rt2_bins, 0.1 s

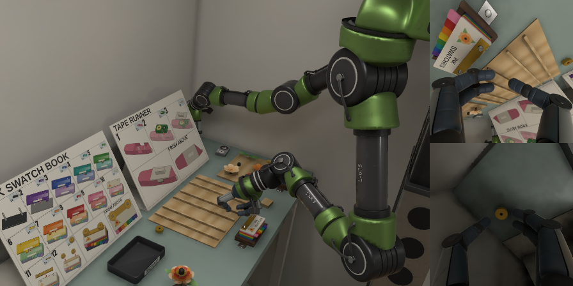R 767 -312 862, 9 0 -100, -84 53 -7, 36, tips 0 -27 146, 12 26 147, -12 26 147. L 369 113 895, 37 -13 -92, 73 66 20, 20, tips 0 19 129, 12 -18 131, -12 -18 131. Base. Camera -7 1119 1675, 37 -81 -46, -88 -46 9

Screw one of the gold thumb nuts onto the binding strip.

0 128 128 126 128 128 128 183 128 128 128 128 128 128 128 128 128 128 128 128 128 128 128 215 128 128 128 128 128 128 128 128 128 128 128 128
